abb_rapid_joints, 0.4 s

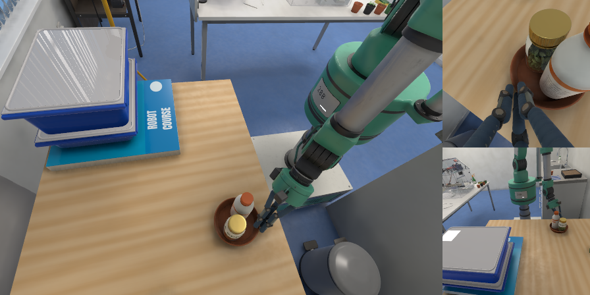R joints -39 18 54 102 1 -32 146, 531 400 31, 48 38 -79, 86 -39 34, 10. Torso joints 164. Camera 746 496 690, -19 -51 -84, -97 21 10
MoveAbsJ [-38.8,18.0,54.0,101.9,0.9,-31.7,146.2], vmax, fine, tool0;
g_MoveTo 10.2;
Set_torso [163.5];

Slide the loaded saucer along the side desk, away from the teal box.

MoveAbsJ [-42.8,20.5,52.4,98.2,-0.1,-29.0,146.5], vmax, fine, tool0;
g_MoveTo 6.7;
